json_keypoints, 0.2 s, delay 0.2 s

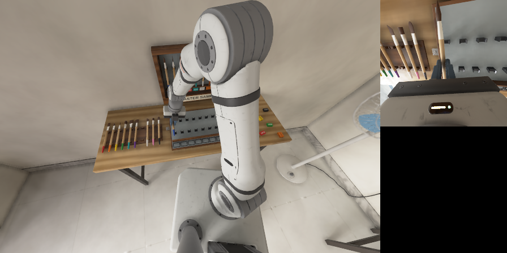R 411 287 56, -5 18 -98, 23 -95 -19, 9. Base. Camera -5 155 655, 55 4 -83, 8 -100 0
{"arm": {"points": [416.5, 265.0, 173.6, 407.4, 300.6, 58.4, 414.2, 272.6, 53.0]}, "base": [0.0, 0.0, 0.000]}

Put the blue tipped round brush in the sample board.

{"arm": {"points": [419.1, 256.8, 165.9, 410.9, 288.5, 49.9, 415.6, 269.1, 46.1]}}
